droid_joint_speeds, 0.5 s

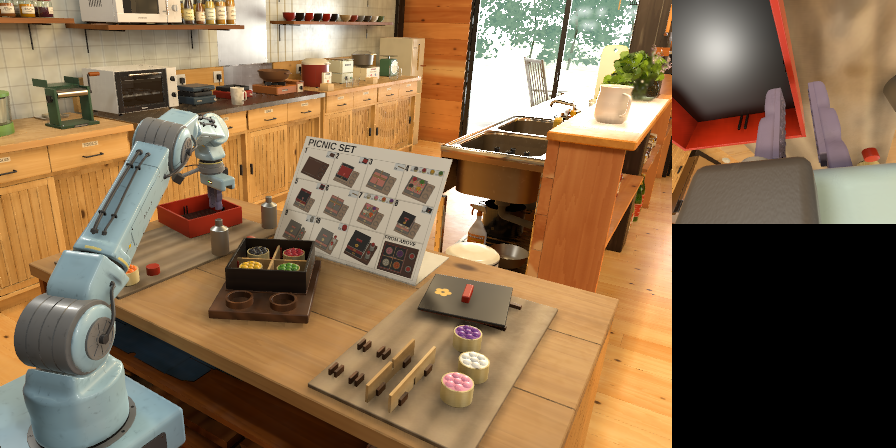R joints -21 51 14 53 -39 91 16, 654 295 90, 1 0 -100, -18 -98 0, 18. Torso joints 402. Base. Camera -310 -752 563, 78 52 -36, 56 -83 2

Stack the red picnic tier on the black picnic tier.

[0.06, 0.03, 0.09, 0.14, -0.01, -0.20, 0.13, 0.75, 0.000, 0.000, 0.000, 0.000]
